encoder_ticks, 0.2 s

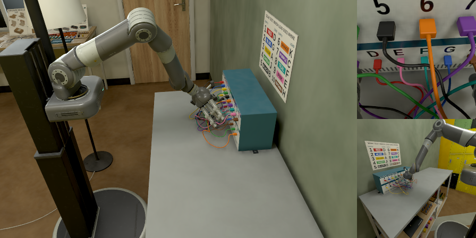R joints 13 58 33 110 50 -49 64, 742 117 97, 74 -3 -67, -11 -99 -7, 152, tips 0 -93 176, 30 131 151, 0 91 178, -30 125 157. Torso joints 890. Base. Camera 477 -1133 893, 3 83 -55, 100 -7 -5
2196,2703,2423,3298,2617,1486,2772,152,0,-93,176,30,131,151,0,91,178,-30,125,157,890,0,0,2048

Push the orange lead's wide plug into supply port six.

2199,2691,2426,3316,2619,1480,2779,152,0,-92,176,30,136,143,0,91,178,-30,125,157,890,0,0,2048
